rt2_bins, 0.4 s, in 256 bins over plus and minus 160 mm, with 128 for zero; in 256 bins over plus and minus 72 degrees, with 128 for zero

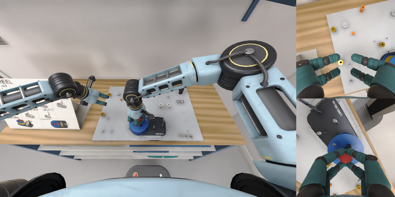R 369 54 99, 0 0 -100, -83 55 0, 1, tips 19 -8 130, 19 9 130, -19 8 130, -19 -9 129. L 464 266 145, 41 -11 -90, -25 -97 0, 21, tips 19 18 109, 19 -18 109, -19 -19 109, -19 19 109. Base. Head 0 52. Camera 129 2 583, 62 0 -78, 0 -100 0

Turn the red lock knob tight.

0 128 128 128 128 128 99 199 128 118 131 128 141 132 128 142 132 128 116 132 128 128 128 128 128 128 208 128 128 128 128 128 128 128 128 128 128 128 128 128 128 128 128 128
